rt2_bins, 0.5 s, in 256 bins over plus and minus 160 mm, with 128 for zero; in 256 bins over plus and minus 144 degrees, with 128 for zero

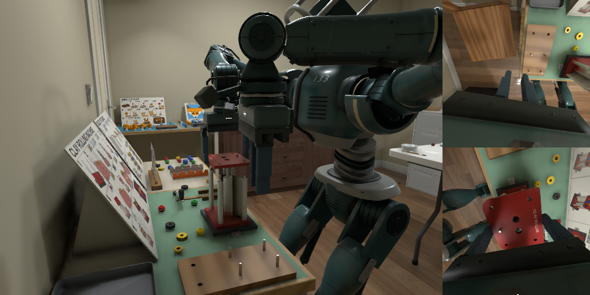R 406 61 185, 0 0 -100, 100 1 0, 102. L 454 371 225, 0 -1 -100, -17 -99 1, 22. Base. Camera 633 746 372, -29 -93 -22, -95 30 -1

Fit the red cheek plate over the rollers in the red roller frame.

0 128 128 120 128 128 128 42 128 128 128 128 128 128 204 128 128 128
